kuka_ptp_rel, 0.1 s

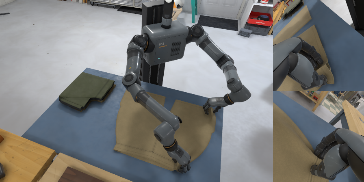R joints 61 42 -45 54 78 -56 -19, 766 -266 818, 1 0 -100, 84 54 1, 23, tips 16 26 123, 25 65 124, 6 66 124, -14 63 121. L joints 51 36 -36 85 97 -100 -77, 544 94 818, -1 -1 -100, 61 79 -2, 26, tips 16 -23 124, 25 -65 125, 6 -66 125, -14 -63 121. Torso joints 545. Base. Camera 1059 -613 1701, -67 27 -70, 37 93 0

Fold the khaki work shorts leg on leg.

R: PTP_REL {A1 -0.15, A2 0.14, A3 0.04, A4 0.21, A5 0.01, A6 -0.01, A7 0.02}
R: GRIP(16.4)
R: SET_index({index_x -0.1, index_y -1.2, index_z -0.1})
R: SET_middle({middle_x 0.0, middle_y -1.3, middle_z -0.1})
R: SET_ring({ring_x 0.6, ring_y -1.6, ring_z 0.0})
L: PTP_REL {A1 0.01, A2 -0.15, A3 -0.09, A4 -0.03, A5 -0.08, A6 0.10, A7 0.06}
L: GRIP(16.3)
L: SET_thumb({thumb_x 0.3, thumb_y -1.6, thumb_z 0.0})
L: SET_index({index_x -0.1, index_y 1.4, index_z 0.0})
L: SET_middle({middle_x 0.0, middle_y 1.4, middle_z 0.0})
L: SET_ring({ring_x 0.1, ring_y 1.5, ring_z 0.0})
